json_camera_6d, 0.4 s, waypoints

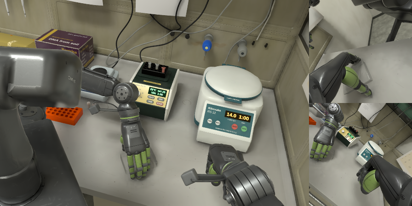R 143 176 673, -8 58 81, 8 -80 59, 0, tips 21 44 81, 18 48 125, 6 44 74, -10 40 66, -23 39 60. L -80 188 838, -8 78 62, -35 -60 72, 96, tips 15 12 123, 21 -101 126, 4 -107 125, -13 -107 122, -28 -103 103. Camera 685, 9 -79 -61
{"right": {"position": [0.143, 0.176, 0.673], "rotation": [-0.993, -0.112, -0.022, 0.077, -0.805, 0.588], "gripper": 0.000, "thumb": [0.021, 0.044, 0.081], "index": [0.018, 0.048, 0.125], "middle": [0.006, 0.044, 0.074], "ring": [-0.010, 0.040, 0.066], "little": [-0.023, 0.039, 0.060]}, "left": {"position": [-0.080, 0.188, 0.838], "rotation": [-0.932, 0.159, -0.325, -0.353, -0.603, 0.715], "gripper": 0.096, "thumb": [0.015, 0.012, 0.123], "index": [0.021, -0.101, 0.126], "middle": [0.004, -0.107, 0.125], "ring": [-0.013, -0.107, 0.122], "little": [-0.028, -0.103, 0.103]}}

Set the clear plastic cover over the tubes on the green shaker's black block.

{"right": {"position": [0.143, 0.176, 0.673], "rotation": [-0.994, -0.111, -0.022, 0.077, -0.805, 0.588], "gripper": 0.000, "thumb": [0.021, 0.045, 0.081], "index": [0.017, 0.047, 0.124], "middle": [0.006, 0.043, 0.074], "ring": [-0.010, 0.040, 0.067], "little": [-0.023, 0.039, 0.060]}, "left": {"position": [-0.056, 0.185, 0.850], "rotation": [-0.933, 0.160, -0.324, -0.352, -0.606, 0.714], "gripper": 0.096, "thumb": [0.015, 0.011, 0.123], "index": [0.021, -0.106, 0.124], "middle": [0.004, -0.106, 0.126], "ring": [-0.013, -0.107, 0.122], "little": [-0.028, -0.104, 0.102]}}
